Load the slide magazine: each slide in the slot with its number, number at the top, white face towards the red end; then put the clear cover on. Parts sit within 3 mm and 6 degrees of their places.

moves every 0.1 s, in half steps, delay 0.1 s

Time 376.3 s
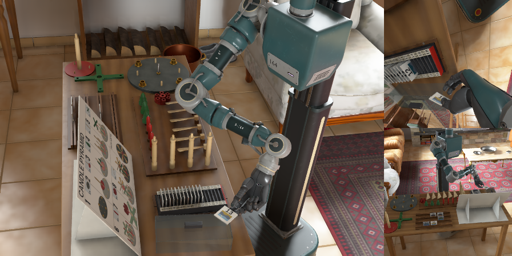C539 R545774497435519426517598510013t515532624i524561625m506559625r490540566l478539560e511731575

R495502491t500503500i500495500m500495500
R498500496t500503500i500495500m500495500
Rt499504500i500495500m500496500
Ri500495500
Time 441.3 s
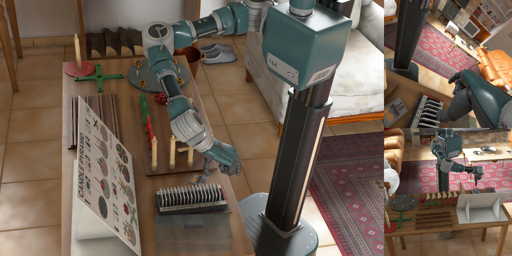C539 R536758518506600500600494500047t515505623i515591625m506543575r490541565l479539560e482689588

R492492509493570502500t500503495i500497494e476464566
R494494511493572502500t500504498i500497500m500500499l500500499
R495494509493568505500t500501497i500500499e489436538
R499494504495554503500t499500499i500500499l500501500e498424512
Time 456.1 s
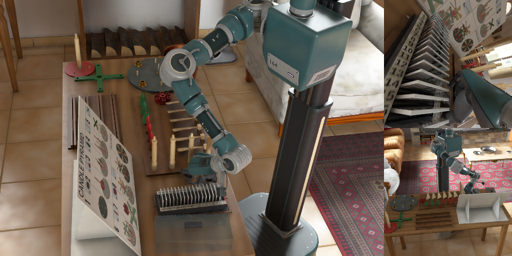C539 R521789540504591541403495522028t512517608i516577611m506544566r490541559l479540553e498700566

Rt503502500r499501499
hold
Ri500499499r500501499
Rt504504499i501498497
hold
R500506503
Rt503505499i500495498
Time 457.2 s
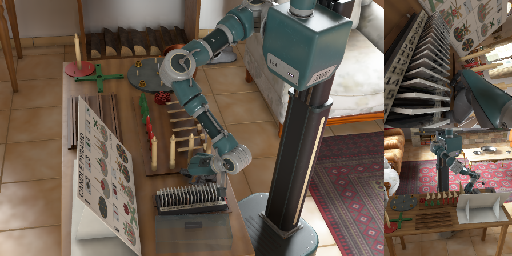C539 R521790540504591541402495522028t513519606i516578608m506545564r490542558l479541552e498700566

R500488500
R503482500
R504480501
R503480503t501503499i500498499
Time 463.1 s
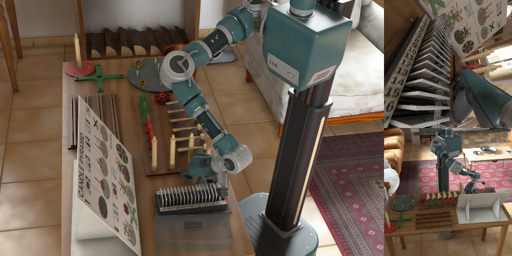C539 R521789539504591541402496519031t514515609i515578611m506544569r490541562l479540556e498702567

Rt503499500
Rr500500502l500500502
Rt503499501
Rt503502499i501497498
Rt503505499i501495498
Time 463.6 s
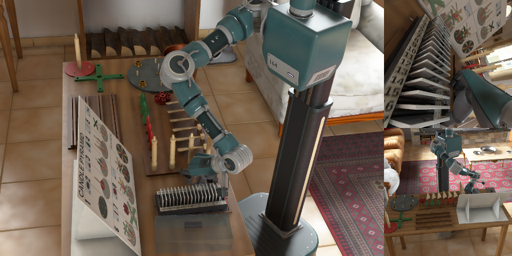C539 R521789539503591541402495519032t514515608i515580610m506544574r491540566l479539560e498702567

Rt502505499
R500502500t501505500i500496500
Rt501501500i500498500
Rt501503499i500497499m500500498r500501498l500500498
R502502501m500500497r500500497
Rm500500497l501500497
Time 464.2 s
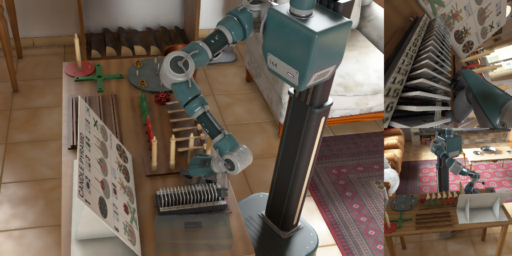C539 R521789539503591541402495519028t515518607i516576608m506544574r491540566l479539559e498702567

R502502501t501502500m500500497r499500497
hold
Ri501496499m500500498l500501498
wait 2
R504502501
R509504502500498500500
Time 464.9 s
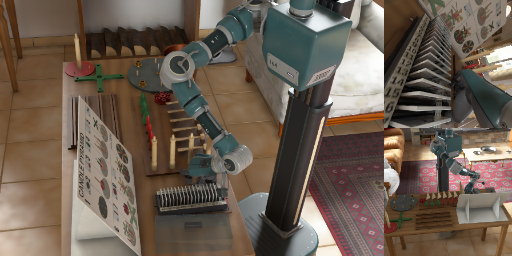C539 R521789539503591541402495519027t515518606i516577608m506544569r490540561l479540555e498703567

R513504503500494500500
R520504504500490500500
R525504505502484501500e507508495
R527504504503476500500e508512496
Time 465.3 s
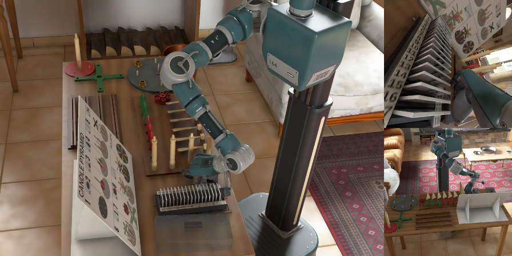C539 R522789539502592540401495516027t515518606i516577608m506544569r490540561l479540555e498703566

R529504506503470500500e507518501
R529504506500468500500e506522505
R529504506500468500500e505524507
R528504507502468501500e506516502
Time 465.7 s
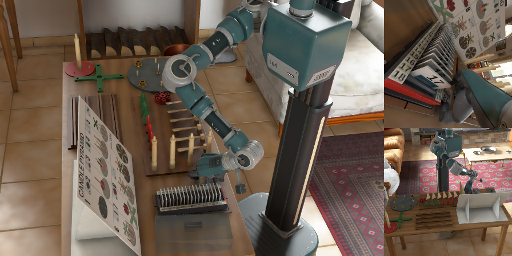C539 R527789540494591540400495497027t515518606i516577608m506544569r490540561l479540555e500705567

R528504507502472501500e506518502
R529504506500476500500e506522505
R529504506500484500500e506528508
R526504506500490500500e511528506
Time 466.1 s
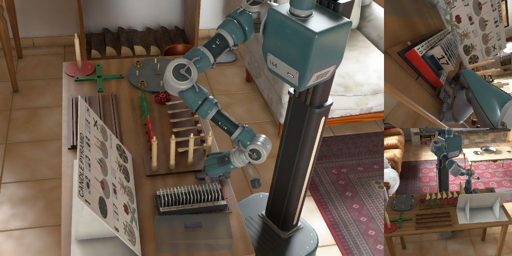C539 R531789541486591538403495477027t515518606i516577608m506544569r490540561l479540555e501709567

R525504505e511526506
R522504505e511524506
R517504504
R512504505
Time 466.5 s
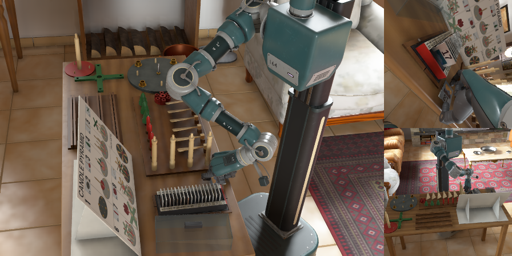C539 R536789541485591537404495473027t515518606i516577608m506544569r490540561l479540555e502714569

R509504502502500501500
hold
hold
hold
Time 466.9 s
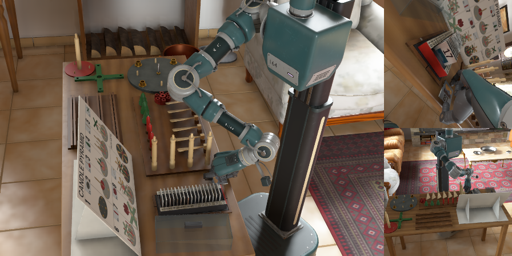C539 R537789542484591538404494474027t515518606i516577608m506544569r490540561l479540555e503715568

Rt501501500i500498499
Rt499500500i500499500
R502502501t500499500i500501500
R502502501t500498501i500502502
Rt500497502i499503503
Rt500497502i500502502
Rt500496501
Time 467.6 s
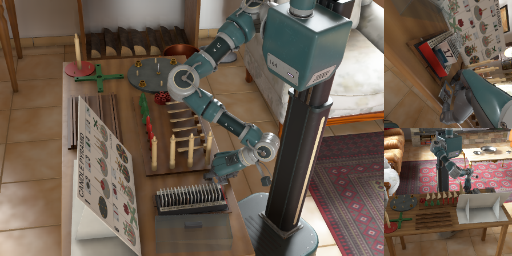C539 R537789541484591538404495474029t514518607i516580610m506544569r490540561l479540555e503715568

Rt500496502
Rt501495502
R503502503
R505502504t501495502
R507502504t501495502
R510502503
R516504503t502495501e509498489
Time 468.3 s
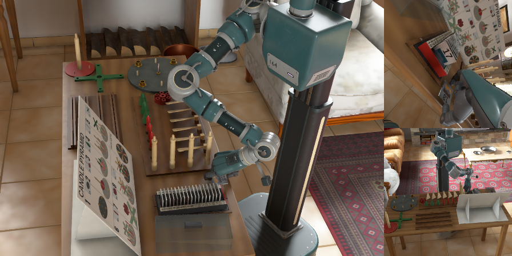C539 R537789542484591538404495474032t513516608i516580610m506544569r490540561l479540555e503715568

R517504504e510496485
R519504502e510496485
R519500502t500501500i500499500e509498489
R517500504t499503499e509498489
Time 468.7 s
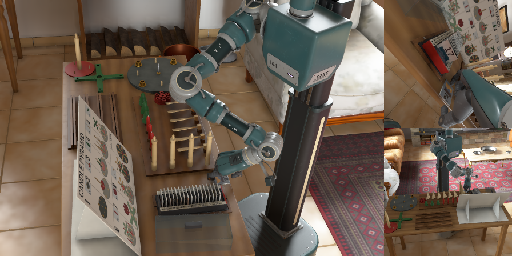C539 R540789542484591538404494473036t515511609i516581610m506544569r490540561l479540555e505715566

R516500503t499503499e508498491
R514500501i500499500e506498492
R513500503e505498494
R510500503e504498495
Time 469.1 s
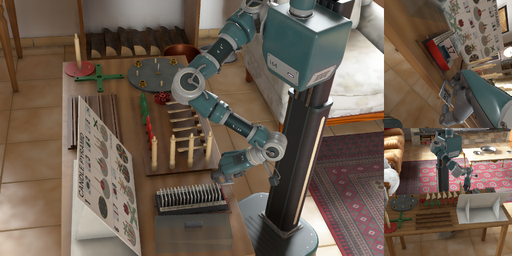C539 R543789543484591538404494473032t514515608i516580610m506544569r490540561l479540555e507714564

hold
hold
R503502500
hold
R503500500
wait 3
